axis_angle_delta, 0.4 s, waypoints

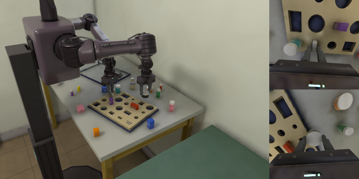R 531 -130 77, 0 0 -100, 100 -7 0, 50. L 363 31 58, 0 0 -100, -97 -26 0, 19. Base. Camera -174 -1019 771, 49 71 -51, 83 -56 2

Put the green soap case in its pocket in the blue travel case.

right position: -5.7 3.4 0.3; rotation: 0.17 0.47 -0.86 0.3; gripper: 4.6
left position: -1.8 6.4 2.5; rotation: 0.00 -0.01 -1.00 9.1; gripper: 4.9
base: 0.0 0.0 0.0
